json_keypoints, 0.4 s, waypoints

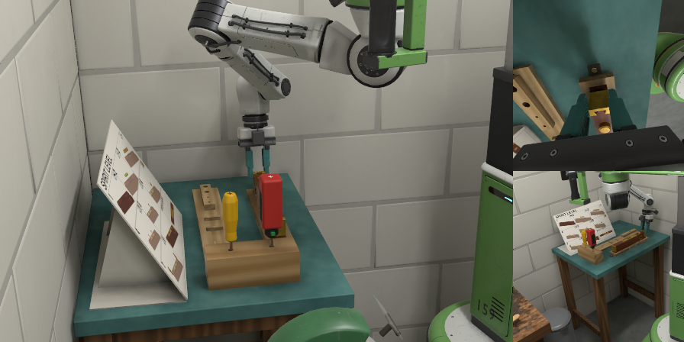R 430 -433 867, 5 20 -98, -97 23 0, 32. Base. Camera 1071 1252 1549, -33 -88 -35, -93 36 -3
{"arm": {"points": [424.9, -457.8, 984.3, 455.5, -439.1, 866.9, 405.2, -427.3, 867.0]}, "base": [0.0, 0.0, 0.000]}

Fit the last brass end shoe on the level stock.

{"arm": {"points": [425.2, -457.7, 978.0, 461.7, -440.2, 860.6, 399.5, -426.2, 860.7]}, "base": [0.2, -0.2, 0.000]}
